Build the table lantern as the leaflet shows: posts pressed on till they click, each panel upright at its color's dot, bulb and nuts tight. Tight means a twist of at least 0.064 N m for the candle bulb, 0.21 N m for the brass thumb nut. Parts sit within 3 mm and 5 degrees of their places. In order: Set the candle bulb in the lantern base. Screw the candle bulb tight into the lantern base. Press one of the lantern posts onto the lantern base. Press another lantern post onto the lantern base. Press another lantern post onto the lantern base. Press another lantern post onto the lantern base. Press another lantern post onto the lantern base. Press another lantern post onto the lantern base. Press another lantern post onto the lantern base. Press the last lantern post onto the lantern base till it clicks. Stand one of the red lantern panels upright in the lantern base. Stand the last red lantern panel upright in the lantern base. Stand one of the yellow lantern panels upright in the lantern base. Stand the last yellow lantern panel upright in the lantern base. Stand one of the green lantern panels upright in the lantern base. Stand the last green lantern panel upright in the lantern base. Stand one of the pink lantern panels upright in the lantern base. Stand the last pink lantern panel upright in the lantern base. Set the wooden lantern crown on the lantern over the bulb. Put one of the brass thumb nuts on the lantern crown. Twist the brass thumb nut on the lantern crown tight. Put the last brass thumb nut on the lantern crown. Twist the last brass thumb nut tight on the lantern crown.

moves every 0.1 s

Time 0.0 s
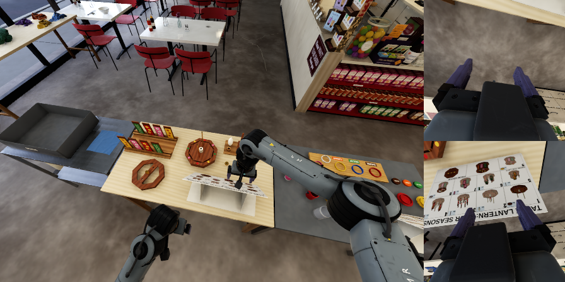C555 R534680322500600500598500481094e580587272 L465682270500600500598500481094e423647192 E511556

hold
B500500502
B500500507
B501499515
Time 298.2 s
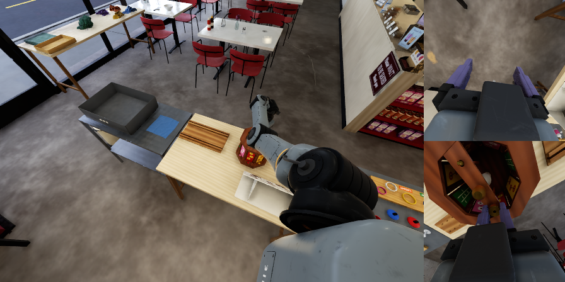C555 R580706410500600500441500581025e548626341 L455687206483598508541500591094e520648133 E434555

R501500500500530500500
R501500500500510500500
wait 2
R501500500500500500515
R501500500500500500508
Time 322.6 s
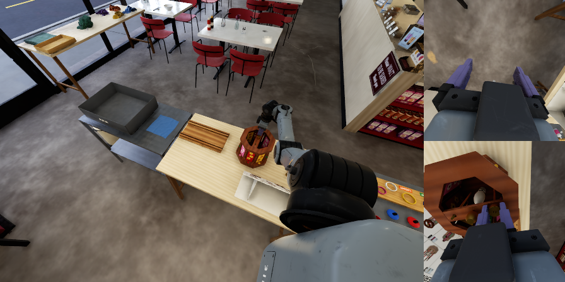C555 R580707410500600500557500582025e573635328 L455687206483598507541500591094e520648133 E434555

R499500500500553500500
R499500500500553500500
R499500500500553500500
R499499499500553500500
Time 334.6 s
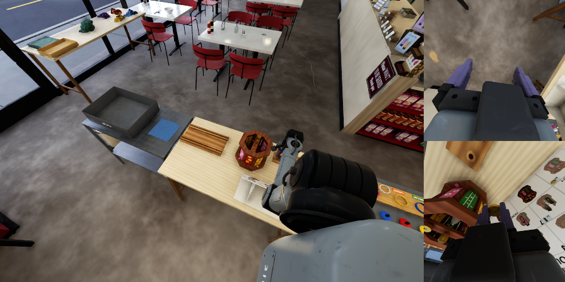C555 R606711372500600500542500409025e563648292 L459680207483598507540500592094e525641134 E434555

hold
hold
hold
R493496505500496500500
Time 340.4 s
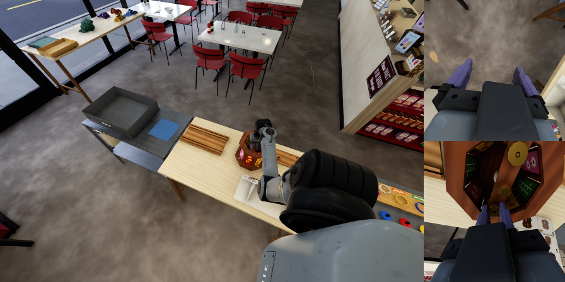C555 R569710390500600500600500494025e559646301 L458680207483598507540500592094e525641135 E434555

R500501500500554500500
R500501500501554500500
R500501500500554500500
R500501500500554500500
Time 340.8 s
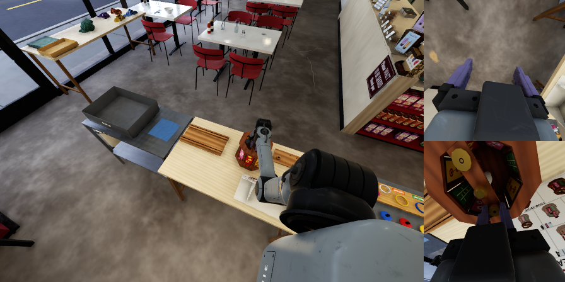C555 R569711390500600500563500423025e557646302 L458680207483598507540500592094e525641135 E434555

R500501500501554500500
R500501500500554500500
R500501500500554500500
R500501500501554500500
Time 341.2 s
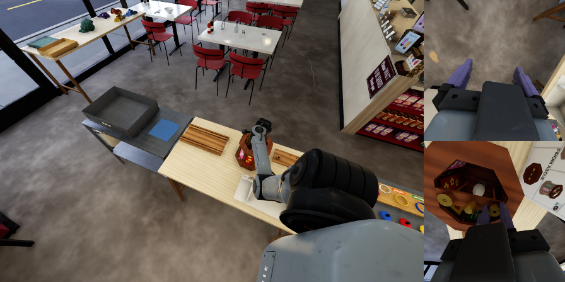C555 R569711390500600500486500401025e555645304 L458680207483598507540500592094e525641135 E434555

R500501500500554500500
R500501500500554500500
R500501500501554500500
R500501500501553500500
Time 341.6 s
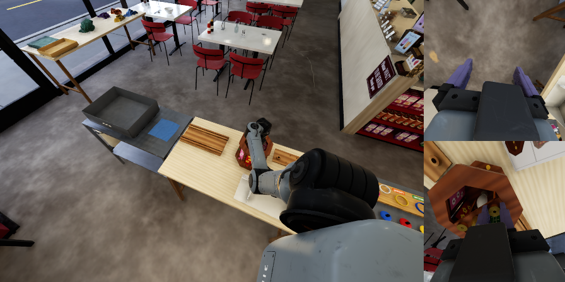C555 R569711390500600500418500442025e551643309 L458680207483598507540500592094e525641135 E434555

R500501500500554500500e486492515
R500500500500554500500
R500500500500554500500
R500500500500553500500
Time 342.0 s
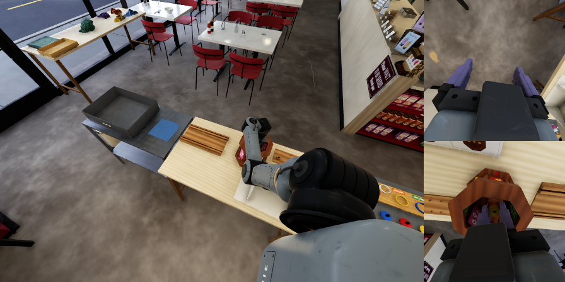C555 R569711390500600500402500521025e544639317 L458680207483598507540500592094e525641135 E434555

R500500500500553500500e480487517
R500500500500554500500
R501500500500553500500
R501500501500549500500
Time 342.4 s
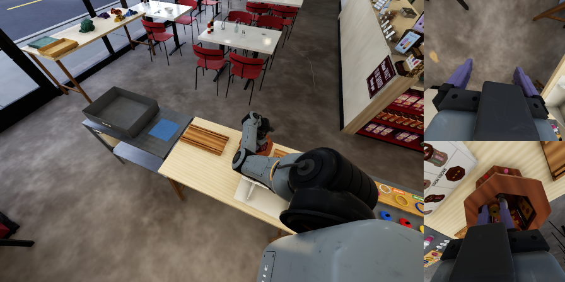C555 R569711390500600500449500586025e535633324 L458680207483598507540500592094e525641135 E434555

R500500500500530500500
R500500500500510500500
hold
hold
R501500500500500500515
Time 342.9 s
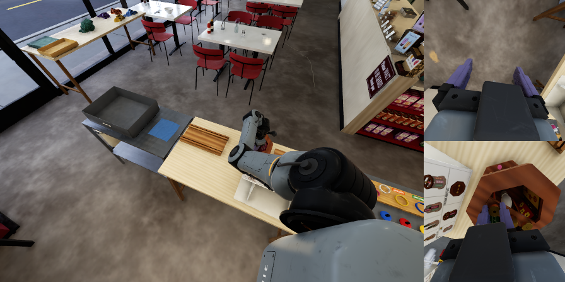C555 R569711390500600500474500596025e532630327 L458680207483598507540500592094e525641135 E434555

R501500500500500500508
hold
hold
hold
hold
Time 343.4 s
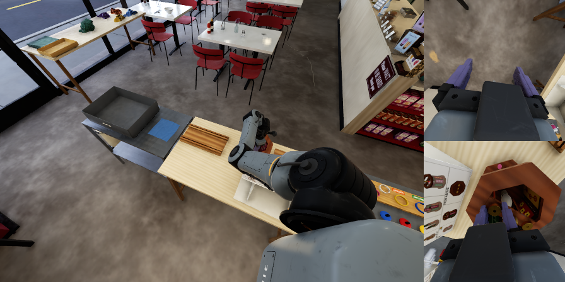C555 R569711390500600500473500596033e532630327 L458680207483598507540500592094e525641135 E434555

R499500500500488500500
R500500500500466500500
R501501500500452500500
R500500500500447500500e516515485
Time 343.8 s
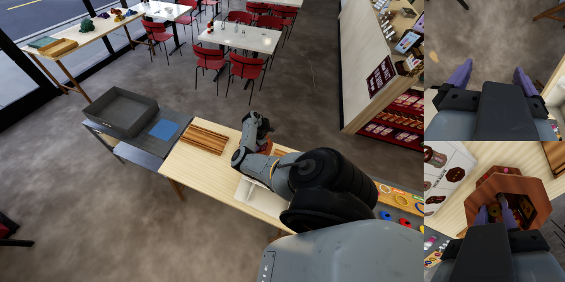C555 R570711390500600500435500576033e535633324 L458680207483598507540500592094e525641135 E434555

R499500500500447500500
R500501500500447500500
R500500500500447501500e520513481
R500500500500447501500
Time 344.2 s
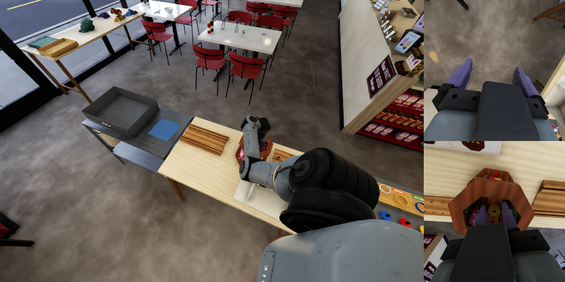C555 R569711390500600500400500504033e544639317 L458680207483598507540500592094e525641135 E434555

R500500499500447500500
R499500500501448500500
R500500500501448501500
R500500500500447501500
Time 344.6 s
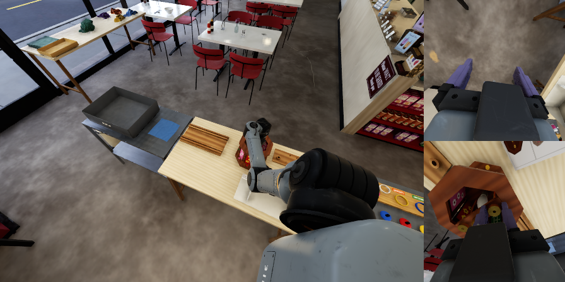C555 R569711390500600500429500430033e551643309 L458680207483598507540500592094e525641135 E434555

R500500501500447500500
R500500501500448500500
R500500499500448501500
R500500499500447501500
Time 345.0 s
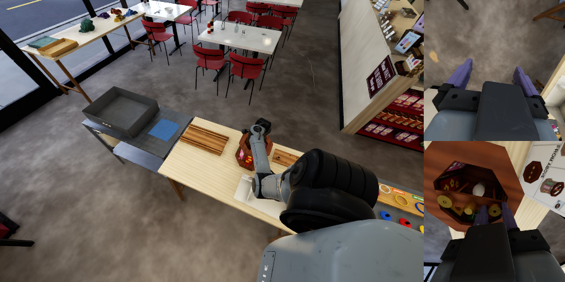C555 R569711390500600500503500400033e555645304 L458680207483598507540500592094e525641135 E434555

R501500500501447500500
R501500501501448500500
R500500500500448500500
R500500500500448500500
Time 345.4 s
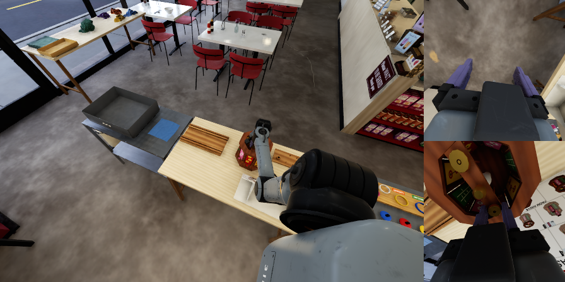C555 R569711390500600500575500434033e557646301 L458680207483598507540500592094e525641135 E434555

R500500500500447501500
R500500500500447501500
R500499501500448500500
R500500500500448500500
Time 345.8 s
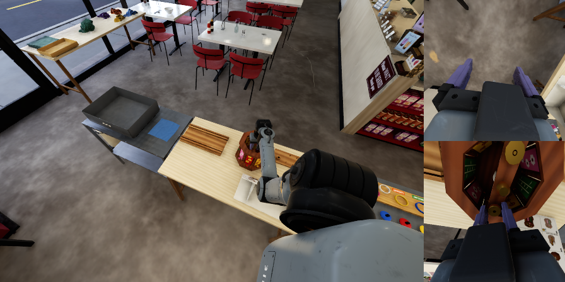C555 R569711390500600500600500510033e559646301 L458680207483598507540500592094e525641135 E434555

R500500500500447500500
R500500500500447500500
R500500500500448500500
R500500500500448500500
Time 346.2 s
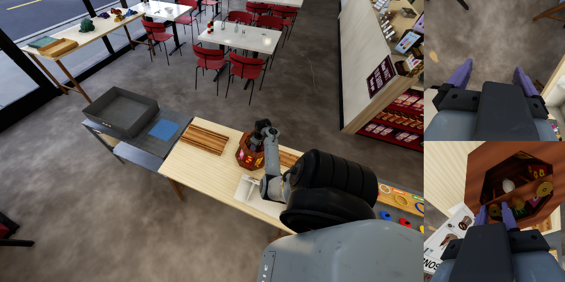C555 R569711390500600500561500579033e562645303 L458680207483598507540500592094e525641135 E434555

R500500500500447500500e513495512
R500500500500447500500
R501500501499448500500
R500500500499448500500
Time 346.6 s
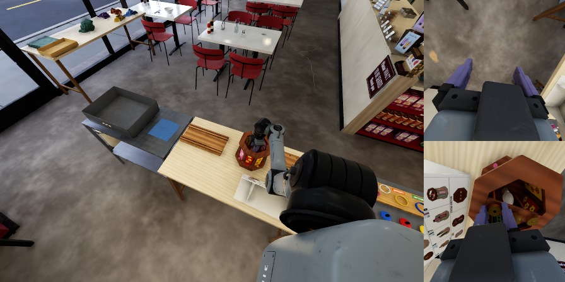C555 R569711390501600500483500599033e568643308 L458680207483598507540500592094e525641135 E434555

R500499500500448501500
R500500500500448501500
R500500500500459500500e517491509
R500500500499481500500
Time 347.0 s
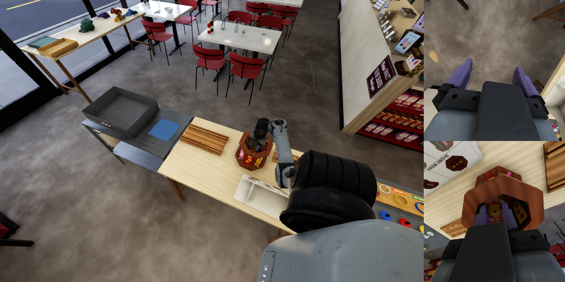C555 R570710390501600501421500561033e577639313 L459680207483598507540500592094e525641135 E434555

hold
hold
hold
R500500500500501500467
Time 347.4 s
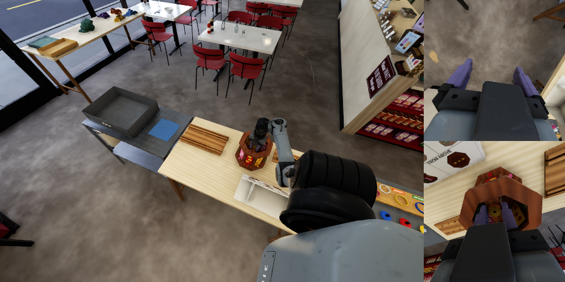C555 R569711390500600500419501558033e577638314 L458680207483598507540500592094e525641135 E434555

hold
hold
hold
hold
hold
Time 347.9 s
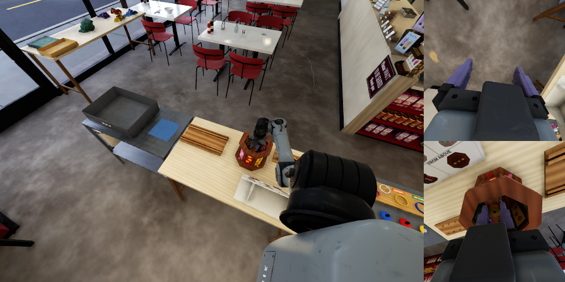C555 R569711390500600500419501559026e577638314 L458680207483598507540500592094e525641135 E434555

R500500500501512500500
R500500500501535500500
R500500500500550500500
R500500500500553500500
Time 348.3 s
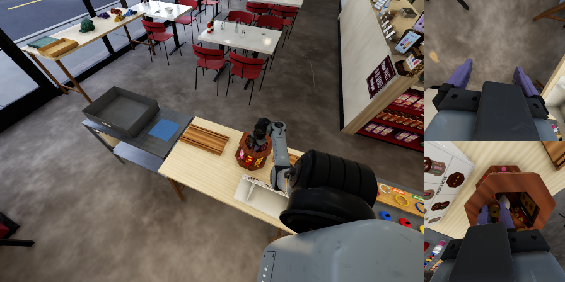C555 R569711390501600500462500593025e572641311 L458680207483598507540500592094e525641135 E434555

R500500500500554500500
R500500500500555500500
R500500500500555501500
R500500500500554501500
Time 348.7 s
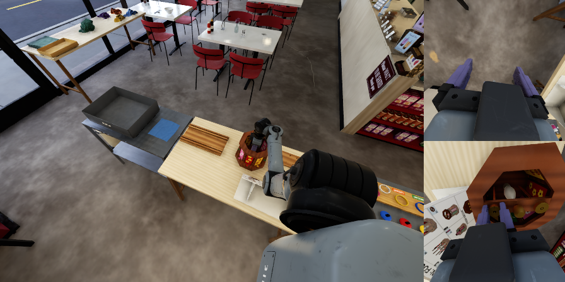C555 R569711390500600500544500590025e564644306 L458680207483598507540500592094e525641135 E434555

R500500500500554500500
R500500500500554500500
R500500500500554500500
R500500500500554500500
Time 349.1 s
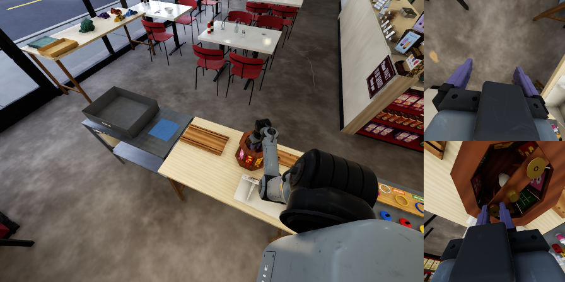C555 R569711390500600499596500528025e560646302 L458680207483598507540500592094e525641135 E434555

R500500500500555500500
R500500499500555500500
R500500500500554500500
R500500500500554500500
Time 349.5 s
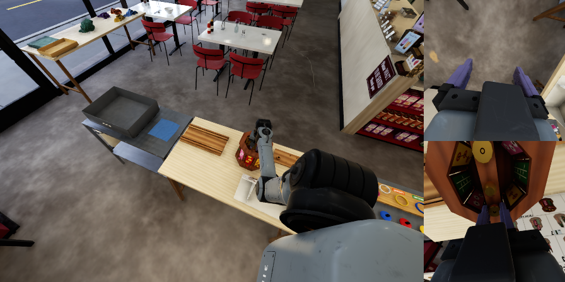C555 R569711390500600499585500447025e558646301 L458680207483598507540500592094e525641135 E434555

R500500500500554500500
R500500500500554500500
R500500500500554500500
R500500500500554500500
